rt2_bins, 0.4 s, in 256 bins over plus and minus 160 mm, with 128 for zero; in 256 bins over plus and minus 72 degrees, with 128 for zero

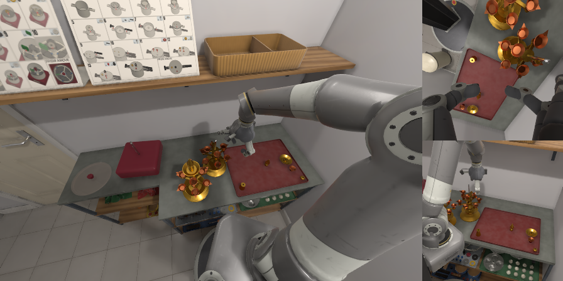R 469 179 328, 3 2 -100, 63 78 3, 47, tips 0 -36 158, 30 124 157, 0 34 160, -30 124 157. Base. Head 18 50. Camera 12 181 908, 61 19 -77, 30 -95 0

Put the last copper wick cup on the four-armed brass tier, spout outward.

0 146 37 104 129 128 145 176 128 128 128 128 128 128 128 128 128 128 128 128 128 128 128 128 128
